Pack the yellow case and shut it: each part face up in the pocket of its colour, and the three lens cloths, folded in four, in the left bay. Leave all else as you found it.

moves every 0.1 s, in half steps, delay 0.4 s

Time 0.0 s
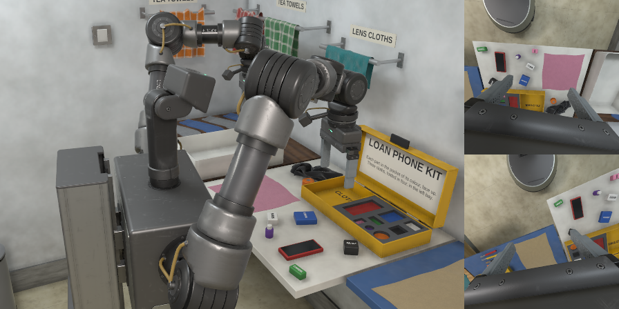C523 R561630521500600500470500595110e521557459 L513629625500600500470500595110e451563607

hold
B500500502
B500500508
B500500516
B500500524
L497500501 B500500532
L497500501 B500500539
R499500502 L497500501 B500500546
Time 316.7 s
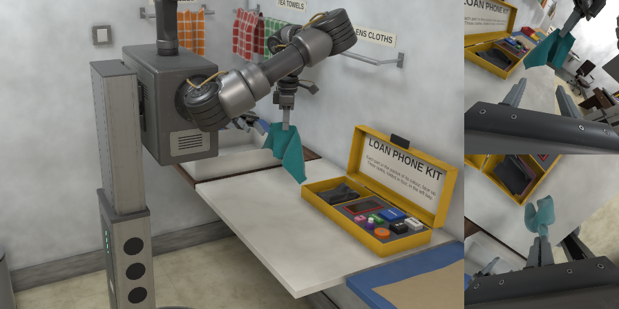C523 R542644641500600501484501401002e565557587 L520664685544523413420467450059e435618767

R500500500500538500500 L504500493498502483500
R500500500500540500500 L504500493498502483500
R500500500500540500500e500500500 L503500495499502486500
R501500498500538500500 L502498497500502484500
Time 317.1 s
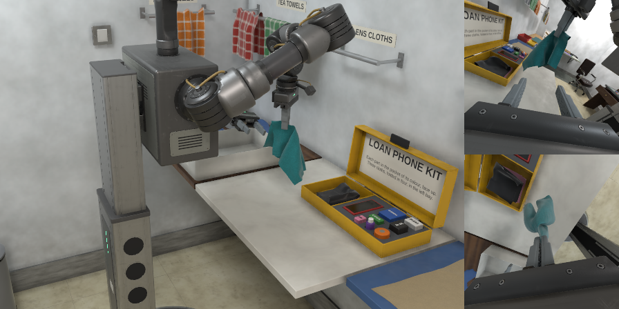C523 R542644642501600501457501410002e563554587 L520664684545517412415477452059e435620766

R501500498500538500500 L501498494500502484500
R498500499500538500500 L501500494500502484500
R500500500500538500500 L503500495499500486500
R500500500500530500500 L503500495500500488500
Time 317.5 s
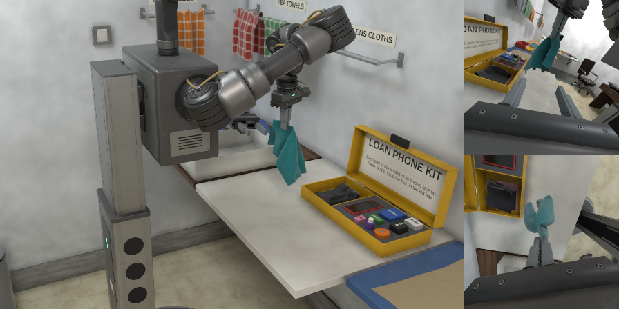C523 R542644642501600501434501425002e563555587 L521664683545511412413486453059e436622766

R500500500500522500500 L500500496499502490500
R498500499500512500500
hold
hold
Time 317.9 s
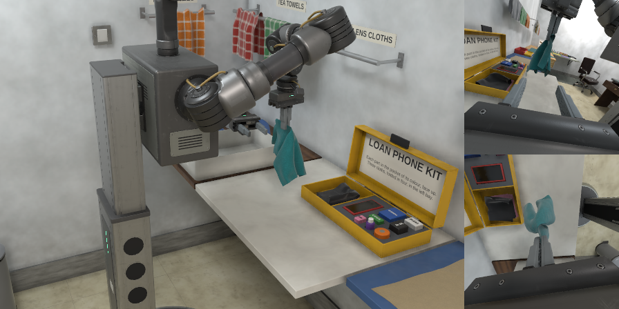C523 R542644642501600500416501445002e564555587 L522664682545506411411496454059e437625765

hold
hold
hold
hold
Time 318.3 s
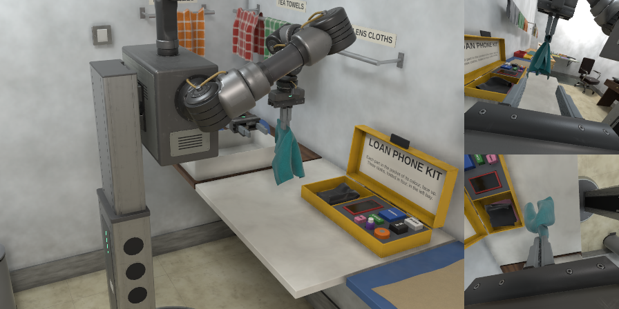C523 R542644642501600500411501455002e564556587 L522664682545503411411500455059e437626765

hold
L500500488500492500520
L499498477500484500500
L498498462500474500500
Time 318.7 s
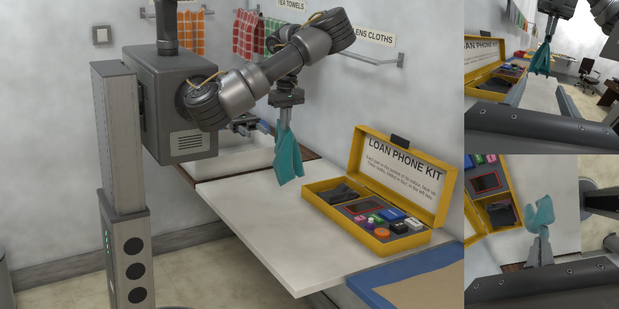C523 R542644641501600500411501454002e564556587 L522664682545503411411500455059e437626765

R500498500 L499498453498468499500
L499496449498466499500
L501496450498466499500e500544484
L504496452499464497500e511554476
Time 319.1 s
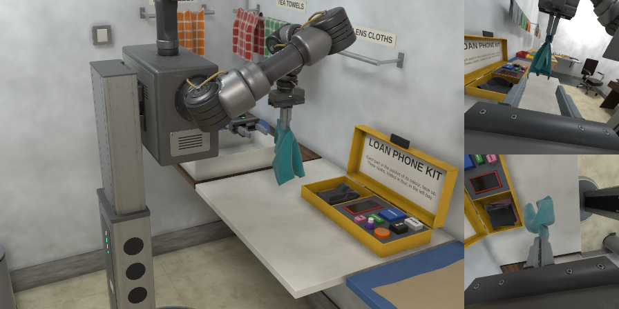C523 R542644642501600500411501454002e564556587 L522664680549503413413500451060e436627764

L510498453499464497500e517570466
L519498453498466499500e524584454
L528500454498466499500e531594442
L533500454498464499500e535604426
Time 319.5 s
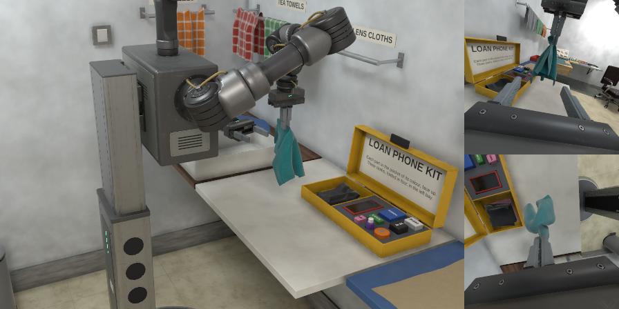C523 R542644642501600500411501454002e564556587 L522663670568502426426500432079e434634762

L535500458499466497500
L542500462500476500500
L547500469500488500500
L543500476
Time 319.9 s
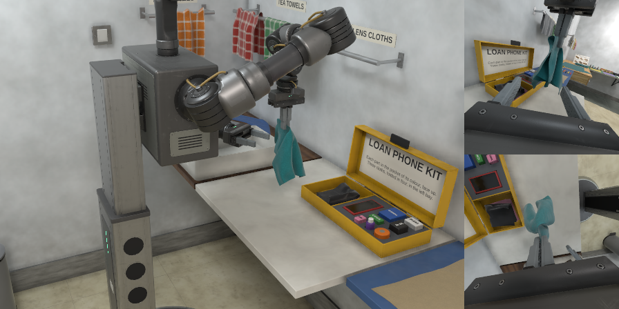C523 R542644642501600500411501454002e564556587 L525663661583501445445500417079e439650753

L531500485
L516500493
hold
hold
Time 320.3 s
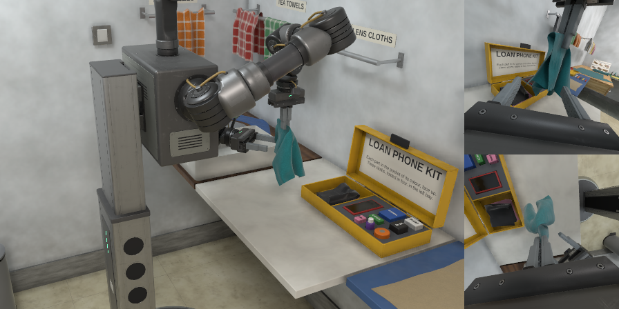C523 R542644641501600500411501454002e564556587 L534663653592500460460500408079e447666739

hold
hold
hold
hold
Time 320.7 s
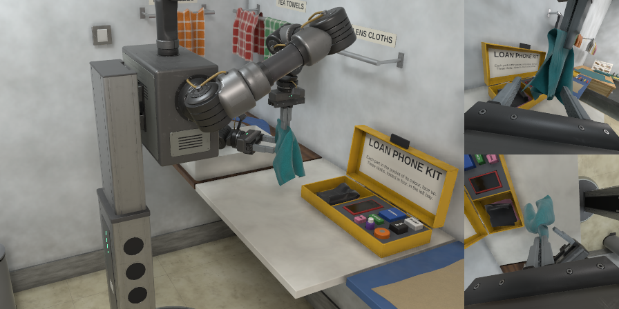C523 R542644642501600500411501454002e564556587 L538663651592500460460500408079e451667736

hold
hold
hold
hold
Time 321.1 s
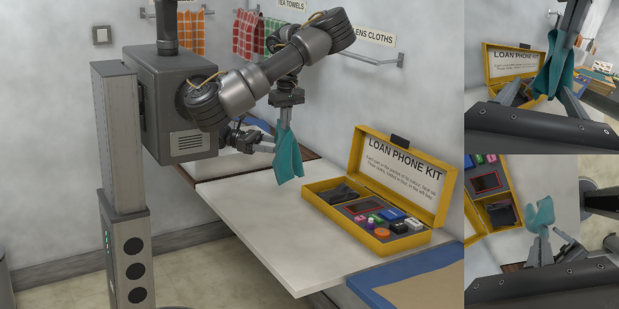C523 R542644642501600500411501454002e564556587 L538663651592500460460500408079e451667736

hold
hold
hold
hold
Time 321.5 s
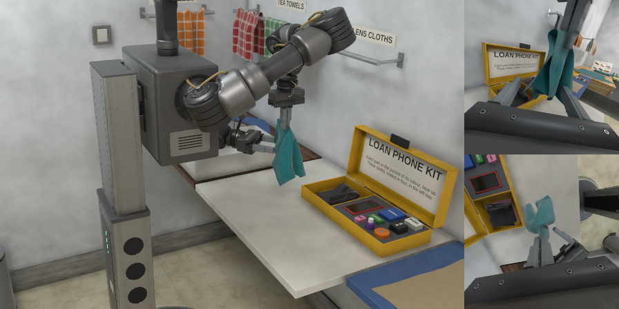C523 R542644642501600500411501454002e564556587 L538663651592500460460500408079e451667736

hold
hold
L503502499500500500460
L505504498500500500460
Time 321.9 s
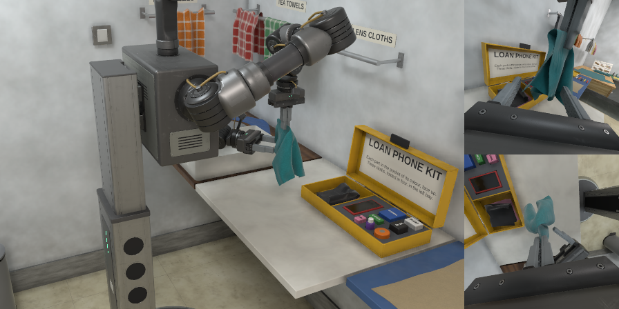C523 R542644642501600500411501454002e564556587 L538663651592500460460500408079e451667737

L504504497500500500460
L501502498500500500460
L500500500500500500460
L500500500500500500490
L500500500500500500490
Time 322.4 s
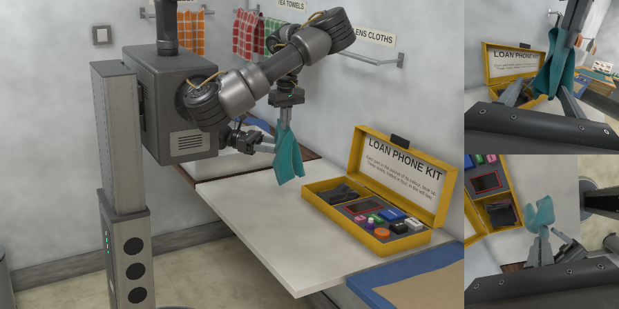C523 R542644642501600500411501454002e564556587 L539663651592500460460500408064e451667736

L500500500500500500490
L500500500500500500490
L500500500500500500490
L500500500500500500490
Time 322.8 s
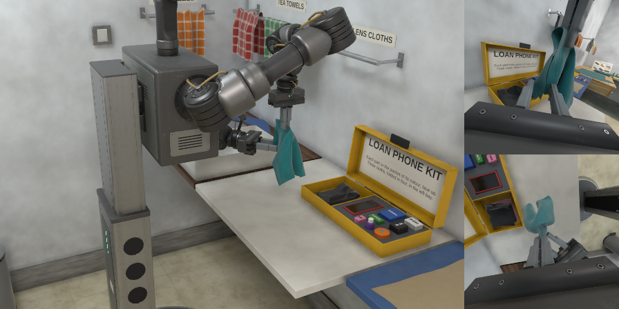C523 R542644642501600500411501454002e564556587 L539664651592500460460500408033e451667736

L500500500500500500490
L500500500500500500491
L500500500500500500494
L500500500500500500495
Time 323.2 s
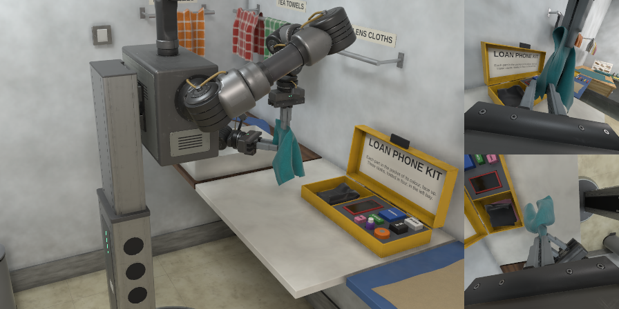C523 R542644642501600500411501454002e564556587 L539664651592500460460500408022e451667736

hold
hold
hold
hold
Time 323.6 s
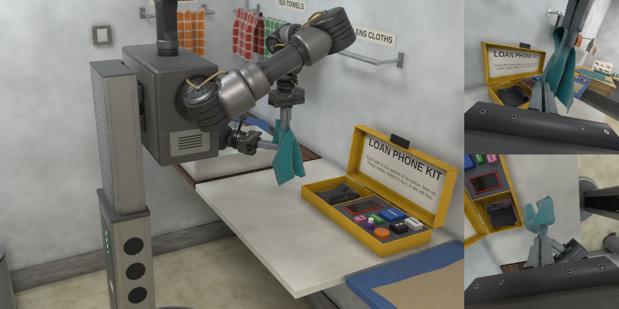C523 R542644642501600500411501454002e564556587 L539664651592500460460499408002e451667736

hold
hold
hold
hold
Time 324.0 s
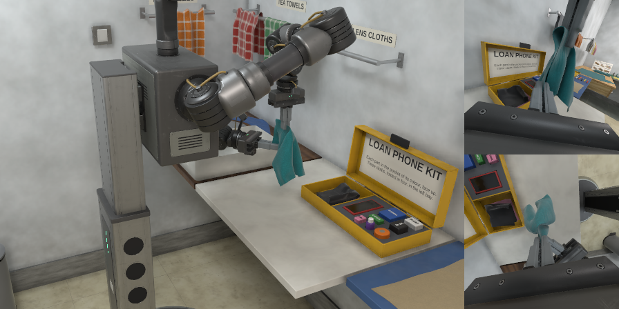C523 R542644642501600500411501454002e564556587 L539664651592500460460499408002e451667736

hold
hold
hold
hold
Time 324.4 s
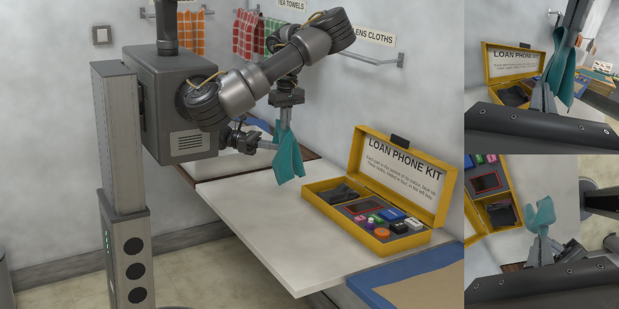C523 R542644642501600500411501454002e564556587 L539664651592500460460499408002e451667736

hold
hold
hold
R503502495500492500500 L500500496502502501500
R505504491500484500500 L502500492503504504500
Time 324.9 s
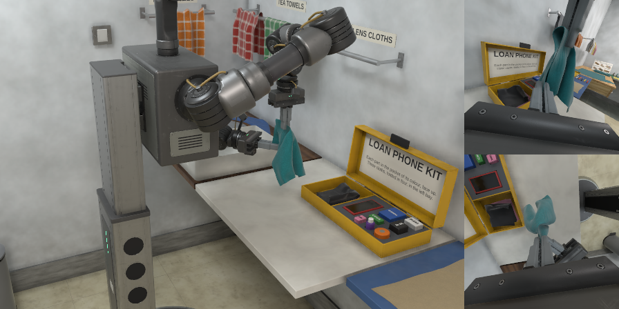C523 R542644642501600500411501454002e564556587 L539664651592500460460499408002e451667736

R510508487500476500500 L502500488503508506500
R512508484500470500500 L503500486505512507500
R514508483500468500500e505498482 L503502486505512507500
R512510484500466500500e504498484 L503502486505512507500
R512510484500466500500e505500482 L503502486505512507500
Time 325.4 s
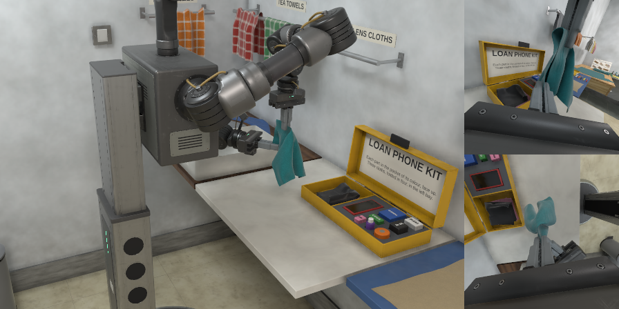C523 R543644641501600500415501448002e564556586 L539664650591502459459500409002e452666737

R513508482500466500500 L503500486505512507500
R514508483500466500500 L504502484504512509500
R512510484500466500500 L504502484504512509500
R512510484500466500500 L503502486505514507500
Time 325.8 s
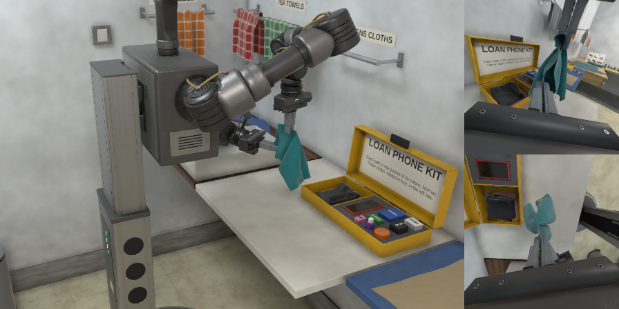C523 R545647637501600500429501430002e566556583 L540664647587508451451501413002e457661740

R512510484500466500500 L503502486505514507500
R512510484500468500500 L503504486505512507500
R512512484500466500500 L503506483505512507500e536460506
R513514482500466500500 L504506481507512508500e538458505
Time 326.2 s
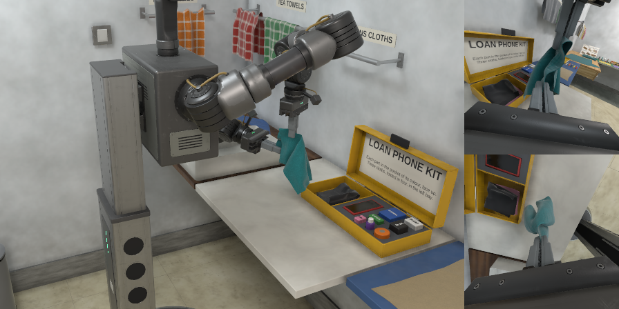C523 R548648634500600500448501415002e567557580 L541665644582514445444500417002e462655743

R514518478500466500500 L505506482507512508500
R517520478500466500500 L505508482509512508500
R516518479500466500500 L504508484509512508500
R514518480500466500500 L505508482508512507500
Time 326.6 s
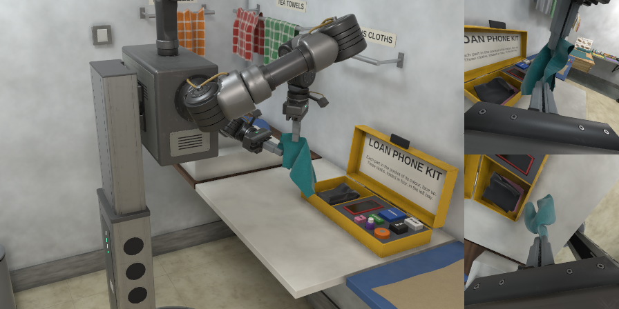C523 R550651631500600501470501405002e569558576 L541665641576520438437500422002e468648745

R514520480500468500500e504506484 L503510483507512508500
R514520480500466500500 L504510481507514508500
R514520480501466498500 L505510482509514508500
R514520478501466498500 L505510482509512508500
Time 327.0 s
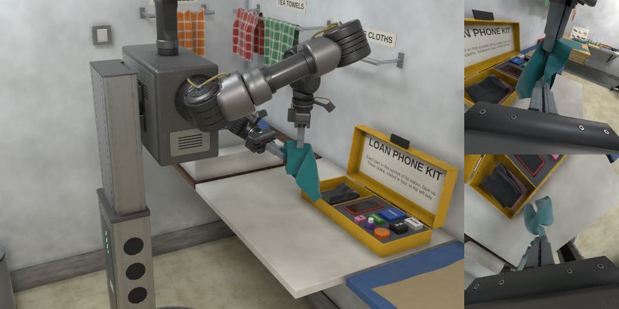C523 R553655626500600501494501400002e571561572 L542667637569528434431501428002e475640745

R514520478500466500500 L505510480508512507500
R514520480500466500500 L505512482508512507500
R514520483500468500500 L504510484508512507500
R511516485500474500500 L502508488506508506500
